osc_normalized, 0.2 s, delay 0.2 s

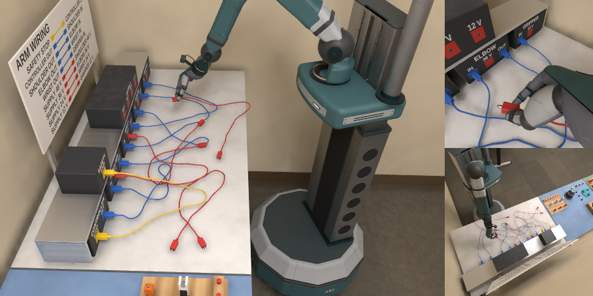R 541 -271 912, 51 34 -79, 6 -93 -36, 4, tips 16 34 124, 16 60 125, 7 45 62. Base. Camera 765 1041 1814, -22 -72 -66, -96 29 1

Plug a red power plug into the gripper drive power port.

[0.000, -0.003, 0.002, 0.000, 0.000, 0.000, 1.00, 0.000, 0.000, 0.000, 0.000, 0.000, 0.000, 0.000, 0.000, 0.000, 0.194, -0.007, -0.130]
